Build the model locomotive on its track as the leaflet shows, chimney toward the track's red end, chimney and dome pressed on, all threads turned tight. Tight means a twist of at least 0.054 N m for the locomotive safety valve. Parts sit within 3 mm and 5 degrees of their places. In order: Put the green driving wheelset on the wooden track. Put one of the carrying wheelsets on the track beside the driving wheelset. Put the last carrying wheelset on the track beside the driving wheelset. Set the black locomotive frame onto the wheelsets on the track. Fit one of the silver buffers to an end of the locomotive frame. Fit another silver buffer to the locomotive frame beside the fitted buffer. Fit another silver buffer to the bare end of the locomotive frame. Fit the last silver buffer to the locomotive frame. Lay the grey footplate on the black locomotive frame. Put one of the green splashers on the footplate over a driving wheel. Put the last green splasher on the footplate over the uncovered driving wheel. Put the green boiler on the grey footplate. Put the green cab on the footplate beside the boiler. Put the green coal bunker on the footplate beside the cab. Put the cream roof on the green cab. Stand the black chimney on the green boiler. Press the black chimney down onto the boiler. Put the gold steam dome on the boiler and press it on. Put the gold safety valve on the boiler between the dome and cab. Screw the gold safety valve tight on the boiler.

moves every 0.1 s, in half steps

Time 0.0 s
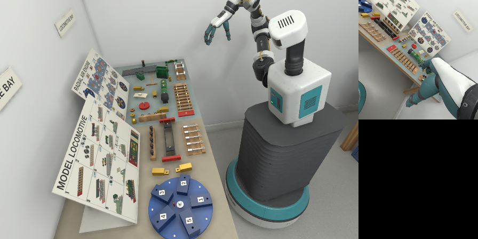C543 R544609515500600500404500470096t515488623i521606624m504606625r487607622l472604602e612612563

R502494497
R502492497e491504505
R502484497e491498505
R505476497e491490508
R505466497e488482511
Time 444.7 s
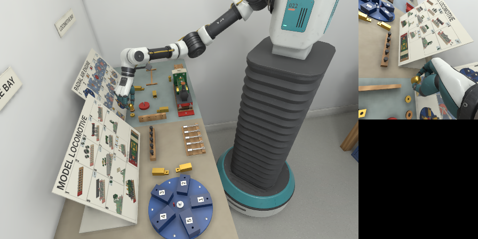C543 R431647440500600500463500407007t515532624i515565625m506544567r491540559l480538554e511604496

R523428493499494502500
R529440495499492502500
R533458493499490502500
R539478490497488500500
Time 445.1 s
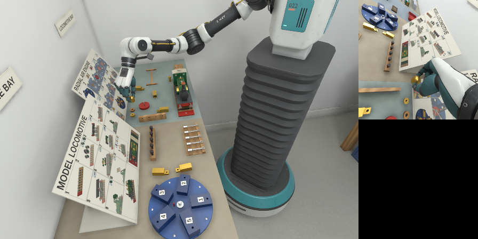C543 R436636439499600499468498405007t515532624i515565625m506544567r491540559l480538554e511602501

R543490488496488502500
R542496490496488502500
R535496492497490500500
R522496495499494502500
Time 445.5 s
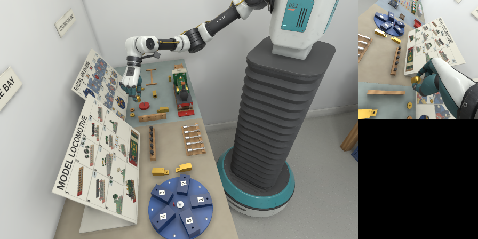C543 R443636437498600497476496403007t515532624i515565625m506544567r491540559l480538554e513603507

hold
hold
hold
hold
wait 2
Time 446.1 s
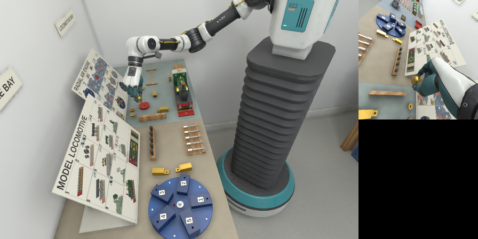C543 R444636436497600496477496403007t515532624i515565625m506544567r491540559l480538554e513603508

R501498498
hold
hold
hold
B499500499
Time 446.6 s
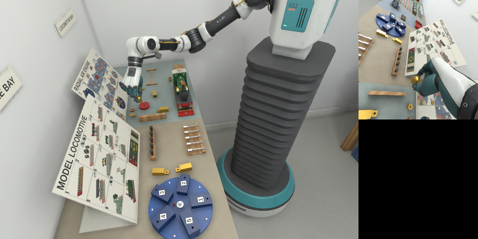C543 R444636436497600496477496403007t515532624i515565625m506544567r491540559l480538554e513604507

B494505492
B484513480
B473522466
R516486505 B465529455
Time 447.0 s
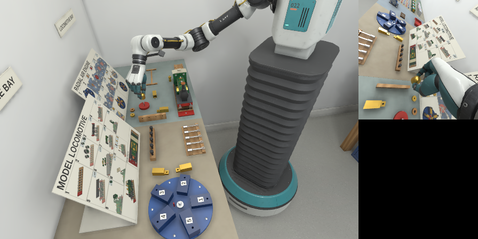C543 R449637447498600497471496404007t515532624i515565625m506544567r491540559l480538554e523603516

B460533448
B459534446
B462533449
B468528457
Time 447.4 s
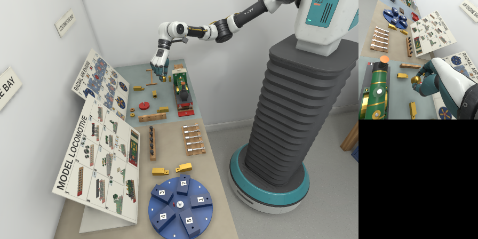C543 R473635479496600497457495410007t515532624i515565625m506544567r491540559l480538554e554604533

B477520469
B487510483
hold
R493502499
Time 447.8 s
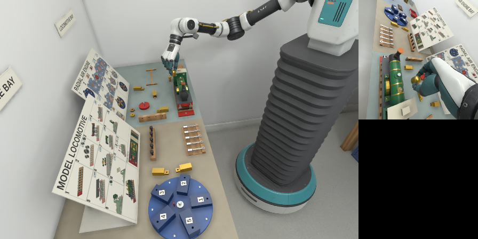C543 R482635489496600497451495413007t515532624i515565625m506544567r491540559l480538554e566604537

hold
hold
hold
hold
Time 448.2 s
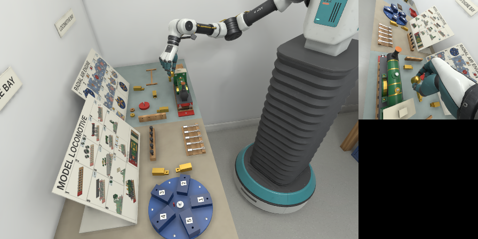C543 R480636489497600497451496413007t515532624i515565625m506544567r491540559l480538554e566604539

hold
hold
hold
R516502490501496498500
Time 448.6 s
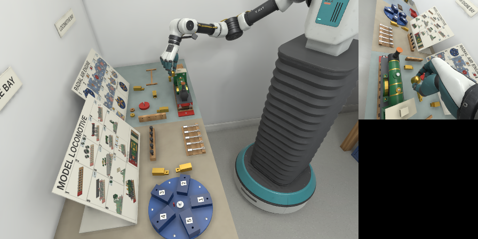C543 R481636489496600497451496413007t515532624i515565625m506544567r491540559l480538554e566604538

R533506481501492498500
R547512473501488498500
R550512473501488498500
R542510477502490497500
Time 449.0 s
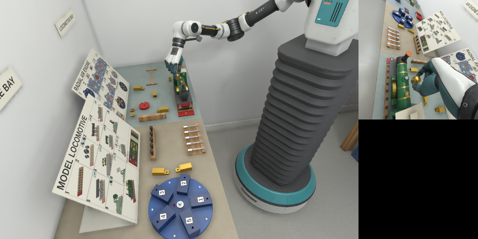C543 R488638484498600498458497409007t515532624i515565625m506544567r491540559l480538554e569606540

R531506484501492498500
R515502491
hold
hold
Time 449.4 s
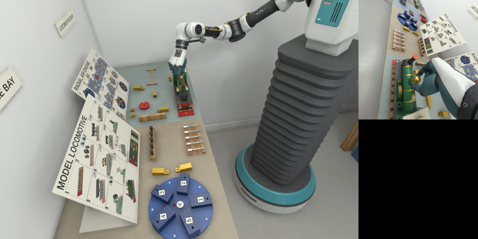C543 R492640482498600498461498408007t515532624i515565625m506544567r491540559l480538554e571607540

hold
R504496498
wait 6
R501498498
R502502497501500498500
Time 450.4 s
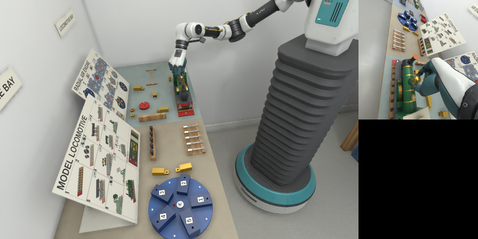C543 R492640482499600498461498408007t515532624i515565625m506544567r491540559l480538554e571607540

R504508495
R502508497
R503506500
R503506500
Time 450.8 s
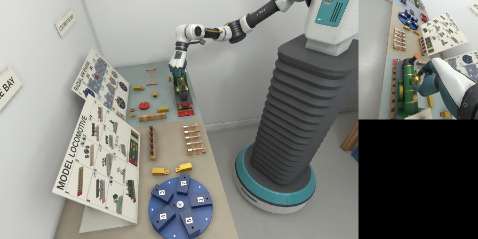C543 R492642482499600499461499408007t515532624i515565625m506544567r491540559l480538554e571608539

R503506500
R502504497
hold
hold
R503500500
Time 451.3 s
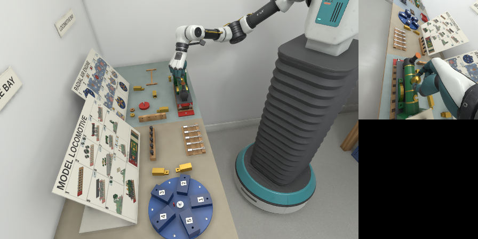C543 R492643482499600499461499408007t515532624i515565625m506544567r491540559l480538554e571609539

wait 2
R503506500
R503514500
R503518502
R503522502
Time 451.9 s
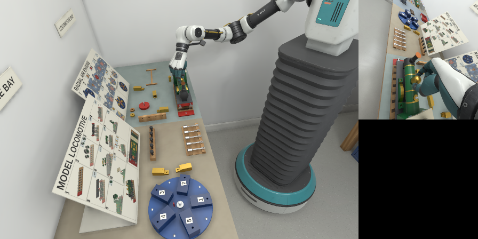C543 R492643482498600498461498408007t515532624i515565625m506544567r491540559l480538554e571609539

hold
R502522501
hold
hold
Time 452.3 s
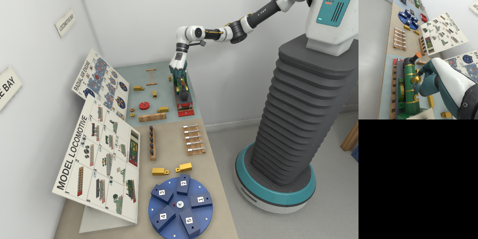C543 R492644482498600498461498408007t515532624i515565625m506544567r491540559l480538554e571609539

hold
R503514500
R501510498
R501504498
R501500498
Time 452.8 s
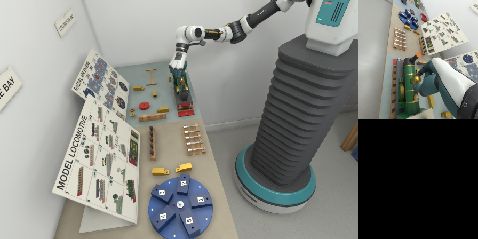C543 R492643482499600499461498408007t515532624i515565625m506544567r491540559l480538554e571609539

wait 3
Rt502516495i503484495
R501500498t501500500i500499500
Rt500498500i500502500
Rt500496500i500504500
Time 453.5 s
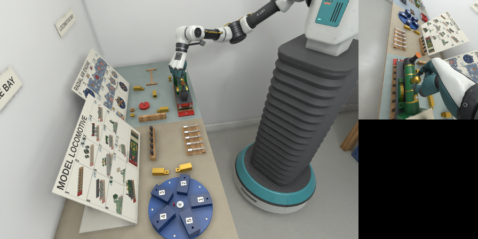C543 R492644482499600499461499408010t515530624i515567625m506544567r491540559l480538554e571609539

Rt500491500i500507500m500500502r500500502l500500501
Rt500490500i500507500m500501503r500500503l500500503
Rt500494500i500502500m500500506r500500504
Rr499500504
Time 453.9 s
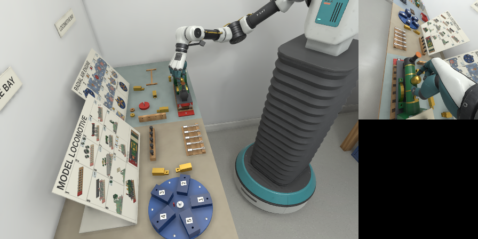C543 R492644482499600499461499408022t515521624i515573625m506544571r491540562l479538557e571609539

Rt500501500m500499504r499501503l500500501
Rm500500502r500500502l500501501
Rr500500502
R503494500l500501501
R503482500
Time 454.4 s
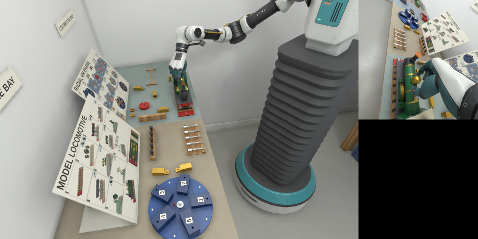C543 R492643482499600499461499408021t515522624i515572625m506543574r490540566l479539559e571609539

R503462500l500500501
R503450500
R503450500
R499458504500502500500
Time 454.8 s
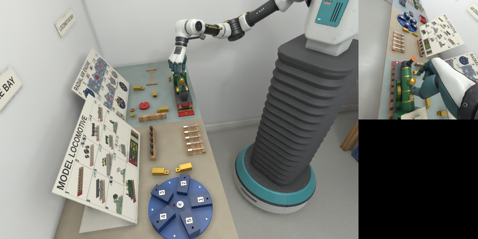C543 R492635482499600499461499408021t515522624i515572625m506543574r490540566l479539559e570606541

R497464513500506500500
R493474522500510500500
R491486531500512500500
R487494538500514500500
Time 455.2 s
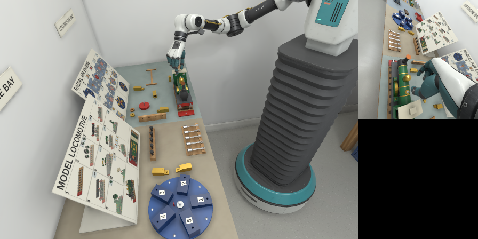C543 R490631487499600499454499411021t515522624i515572625m506543574r490540566l479539559e569601545

R484496549500518500500
R479496562500524500500
R473496576500530500500
R472496577500530500500
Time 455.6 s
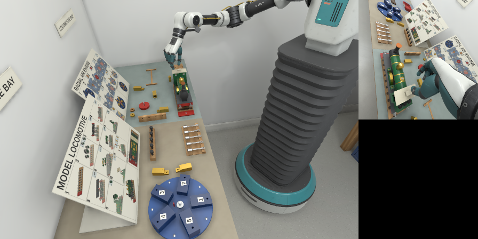C543 R485631501499600499439499421021t515522624i515572625m506543574r490540566l479539559e570593555

R478496567500524500500
R483498553503520500500
R484500546503518500500
R482508552500520500500
